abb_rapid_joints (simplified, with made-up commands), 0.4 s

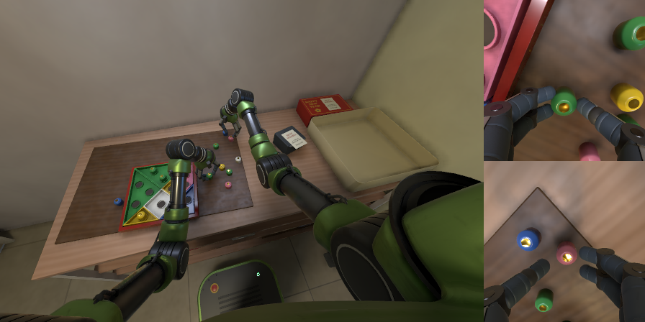R joints -4 48 58 28 -77 135, 771 -128 65, 0 0 -100, -65 -76 0, 33, tips 0 -25 145, 12 25 147, -12 24 146. L joints -17 19 103 31 -94 137, 555 19 37, 0 -1 -100, 35 -94 0, 23, tips 0 22 146, 12 -19 147, -12 -19 146. Torso joints 516. Base. Camera 107 -19 714, 58 -15 -80, -25 -97 0
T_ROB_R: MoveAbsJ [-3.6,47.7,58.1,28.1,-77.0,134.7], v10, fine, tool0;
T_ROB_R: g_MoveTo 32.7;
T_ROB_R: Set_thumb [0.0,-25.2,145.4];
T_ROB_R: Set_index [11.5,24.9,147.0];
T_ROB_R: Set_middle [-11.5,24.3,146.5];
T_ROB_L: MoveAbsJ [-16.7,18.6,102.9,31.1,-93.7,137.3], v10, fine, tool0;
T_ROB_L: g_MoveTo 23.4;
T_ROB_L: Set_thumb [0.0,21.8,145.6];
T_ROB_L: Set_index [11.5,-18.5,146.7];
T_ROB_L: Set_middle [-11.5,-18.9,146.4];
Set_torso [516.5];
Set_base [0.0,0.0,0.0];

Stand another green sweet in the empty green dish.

T_ROB_R: MoveAbsJ [-3.6,47.7,58.1,28.0,-77.0,134.8], v10, fine, tool0;
T_ROB_R: Set_thumb [0.0,-25.3,145.3];
T_ROB_R: Set_index [11.5,24.6,147.0];
T_ROB_R: Set_middle [-11.5,23.8,146.4];
T_ROB_L: MoveAbsJ [-12.6,20.0,112.0,30.7,-101.8,144.3], v150, fine, tool0;
T_ROB_L: g_MoveTo 6.7;
T_ROB_L: Set_thumb [0.0,13.2,143.5];
T_ROB_L: Set_index [11.5,-13.8,144.9];
T_ROB_L: Set_middle [-11.5,-12.9,145.4];
